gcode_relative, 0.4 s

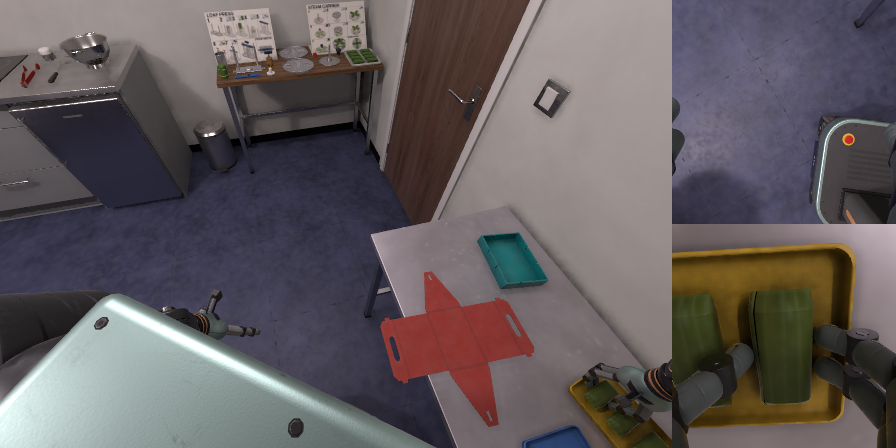R 449 -564 827, 0 0 -100, 69 72 0, 39, tips 0 -29 145, 12 27 146, -12 27 146. L 225 376 900, 37 6 -93, 8 -100 -3, 126, tips 0 75 146, 12 -74 147, -12 -74 146. Base. Camera 121 28 1624, 56 23 -79, 38 -92 0

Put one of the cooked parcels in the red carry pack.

T1 G91 G1 X0.0 Y0.0 Z0.0 A0.0 B0.0 C0.0 S15.3
T1 M100 (thumb) 0.0 7.6 -2.4
T1 M100 (index) 0.0 -6.1 -1.9
T1 M100 (middle) 0.0 -6.0 -1.8
